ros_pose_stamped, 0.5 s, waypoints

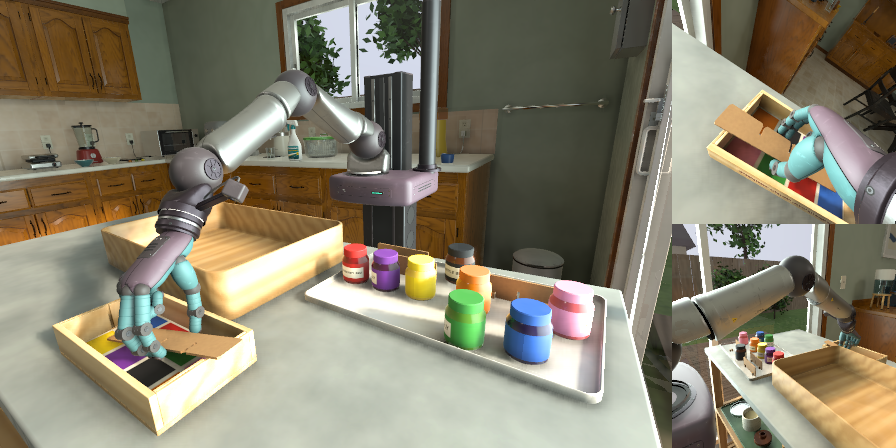R 819 138 43, 0 19 -98, 99 10 2, 44, tips 14 17 124, 24 77 125, 6 76 126, -10 41 66, -21 39 60. Base. Camera 1013 546 298, -78 -56 -27, -57 82 -5
pose: {position: {x: 0.8191, y: 0.1380, z: 0.0429}, orientation: {x: -0.667, y: -0.739, z: -0.070, w: 0.065}}
gripper: {position: 0.0443}
thumb: {thumb_x: 0.0145, thumb_y: 0.0171, thumb_z: 0.1245}
index: {index_x: 0.0238, index_y: 0.0765, index_z: 0.1253}
middle: {middle_x: 0.0065, middle_y: 0.0763, middle_z: 0.1255}
ring: {ring_x: -0.0100, ring_y: 0.0406, ring_z: 0.0661}
little: {little_x: -0.0211, little_y: 0.0388, little_z: 0.0599}
base: {forward: 0.0000, left: 0.0000, turn_left: 0.000}

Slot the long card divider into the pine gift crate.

pose: {position: {x: 0.8191, y: 0.1379, z: 0.0426}, orientation: {x: -0.667, y: -0.739, z: -0.070, w: 0.064}}
gripper: {position: 0.0344}
thumb: {thumb_x: 0.0150, thumb_y: 0.0198, thumb_z: 0.1235}
index: {index_x: 0.0238, index_y: 0.0684, index_z: 0.1254}
middle: {middle_x: 0.0065, middle_y: 0.0723, middle_z: 0.1256}
ring: {ring_x: -0.0100, ring_y: 0.0396, ring_z: 0.0661}
little: {little_x: -0.0211, little_y: 0.0388, little_z: 0.0589}
